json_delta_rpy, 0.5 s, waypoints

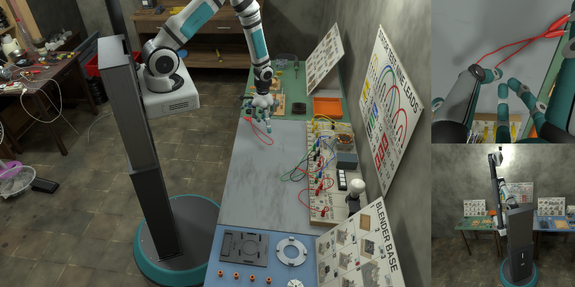R 483 45 87, -1 0 -100, 97 22 -1, 14, tips 0 -15 146, 112 -37 129, 9 12 146, -9 12 146, -109 -36 132. Base. Camera -13 -1097 1017, 17 74 -66, 96 -28 -7

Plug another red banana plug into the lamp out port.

{"arm": {"position": {"x": -0.1, "y": 17.9, "z": -31.2}, "rotation": {"roll": -0.2, "pitch": -0.3, "yaw": -0.3}, "thumb": {"thumb_x": 0.0, "thumb_y": -0.1, "thumb_z": 0.0}, "index": {"index_x": 0.0, "index_y": 0.0, "index_z": 0.9}, "middle": {"middle_x": 0.3, "middle_y": 0.3, "middle_z": 0.2}, "ring": {"ring_x": -0.1, "ring_y": 0.3, "ring_z": 0.2}, "little": {"little_x": -3.2, "little_y": -1.3, "little_z": -3.4}}, "base": {"forward": 0.2, "left": 0.1, "turn_left": 0.0}}
